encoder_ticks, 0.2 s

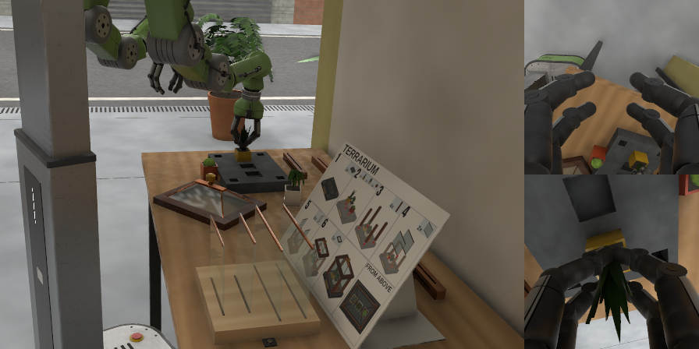R joints -30 16 31 44 151 110 28, 503 83 91, -5 11 -99, -83 55 10, 0, tips 19 -4 145, 18 7 145, -18 5 146, -18 -5 146. L joints 35 -18 63 68 119 149 -94, 401 419 202, 0 0 -100, 100 2 0, 33, tips 18 25 146, 18 -24 147, -18 -24 147, -18 25 147. Torso joints 835. Base. Camera -525 -1392 672, 56 75 -36, 81 -58 6
1704,2232,2402,2547,3771,3294,2372,0,19,-4,145,18,7,145,-18,5,146,-18,-5,146,2442,1843,2769,2817,3404,3741,975,33,18,25,146,18,-24,147,-18,-24,147,-18,25,147,835,0,0,2048

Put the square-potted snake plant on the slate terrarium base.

1704,2231,2401,2547,3772,3293,2372,1,19,-2,142,18,-1,140,-18,-5,140,-18,5,140,2441,1843,2769,2817,3404,3741,975,34,18,26,147,18,-25,147,-18,-25,147,-18,25,147,835,0,0,2048
